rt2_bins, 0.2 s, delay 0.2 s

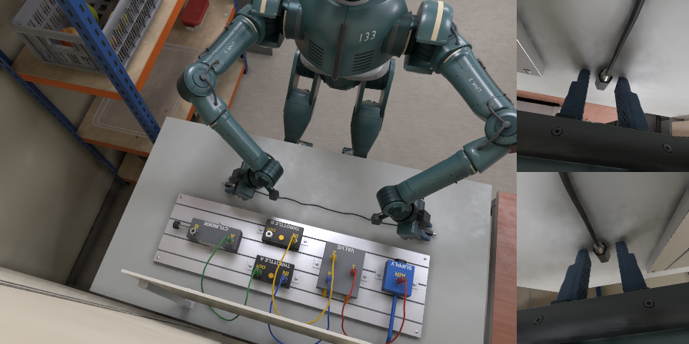R 465 -241 776, 0 -64 -77, 100 1 -1, 30. L 461 347 776, 0 64 -77, -100 0 0, 30. Base. Camera 871 63 1893, -38 -19 -91, -28 96 -8

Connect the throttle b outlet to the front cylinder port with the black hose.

0 128 128 128 128 127 128 254 128 128 128 128 128 128 254 128 128 128
